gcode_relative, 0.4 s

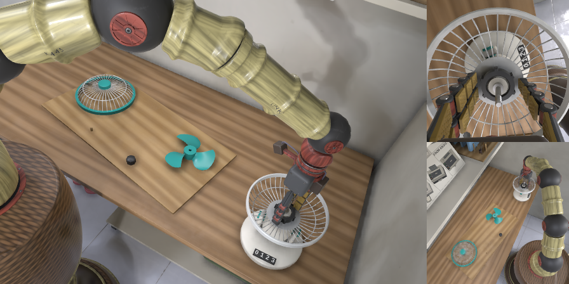R 257 -676 161, -1 1 -100, -89 45 1, 66. Camera -257 -541 866, 68 11 -72, 28 -95 12

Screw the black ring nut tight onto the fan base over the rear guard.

G91 G1 X-0.3 Y1.1 Z0.2 A-0.1 B-0.4 C45.0 S66.4
